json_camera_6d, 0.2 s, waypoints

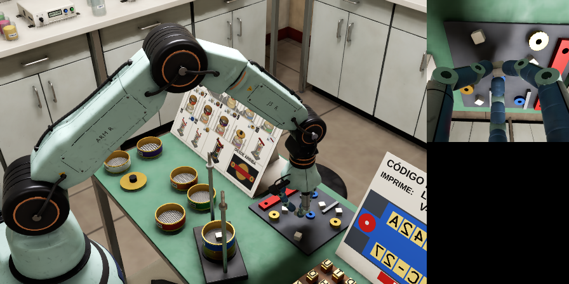R 213 165 1193, 5 80 59, -16 -58 80, 14, tips 0 -16 146, 13 7 146, -13 8 147. Base. Camera 922, -4 -80 -59
{"arm": {"position": [0.213, 0.165, 1.193], "rotation": [-0.985, 0.138, -0.099, -0.162, -0.578, 0.800], "gripper": 0.014, "thumb": [0.000, -0.016, 0.146], "index": [0.013, 0.007, 0.146], "middle": [-0.013, 0.008, 0.147]}, "base": [0.000, 0.000, 0.000]}

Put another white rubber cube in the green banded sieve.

{"arm": {"position": [0.171, 0.139, 1.211], "rotation": [-0.993, 0.098, -0.065, -0.110, -0.586, 0.803], "gripper": 0.000, "thumb": [0.000, -0.011, 0.144], "index": [0.008, 0.005, 0.144], "middle": [-0.008, 0.004, 0.145]}, "base": [0.000, 0.000, 0.000]}
